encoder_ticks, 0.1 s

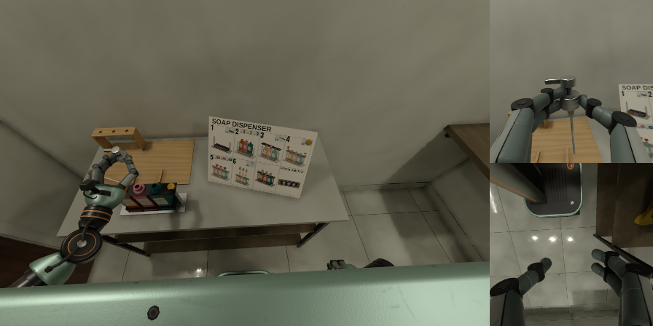R joints -58 31 134 17 -73 22, 127 -306 852, 0 0 -100, 100 0 0, 59, tips 0 -39 145, 12 38 146, -12 38 146. L joints -44 57 130 -80 -35 -154, 455 337 1131, 100 -6 3, -6 -99 -11, 19, tips 0 18 145, 12 -15 146, -12 -22 146. Torso joints 830. Base. Camera 118 -9 1581, 56 -2 -83, -5 -100 0
1389,2405,3569,2237,1223,2301,59,0,-39,145,12,38,146,-12,38,146,1544,2693,3527,1139,1648,297,19,0,18,145,12,-15,146,-12,-22,146,830,0,0,2048

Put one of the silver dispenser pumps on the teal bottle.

1393,2397,3570,2234,1216,2295,60,0,-39,145,12,39,147,-12,39,147,1545,2694,3523,1138,1649,303,5,0,5,140,12,-11,145,-12,-3,138,830,-16,-27,2048
